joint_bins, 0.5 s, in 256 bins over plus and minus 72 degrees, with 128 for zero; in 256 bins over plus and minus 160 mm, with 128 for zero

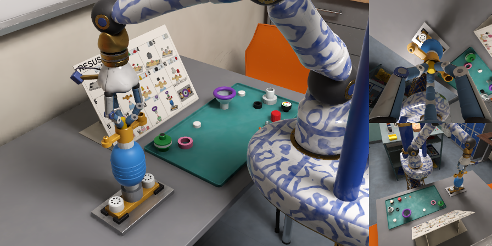R joints -74 34 -47 89 26 68 101, 425 329 280, 0 1 -100, 20 -98 0, 12, tips 0 -13 146, 15 8 146, -10 6 146. Torso joints 521. Base. Camera -248 896 833, 54 -64 -55, -78 -63 -3

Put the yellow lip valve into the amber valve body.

128 128 128 128 128 128 128 21 128 115 134 144 137 138 113 137 138 128 128 128 128
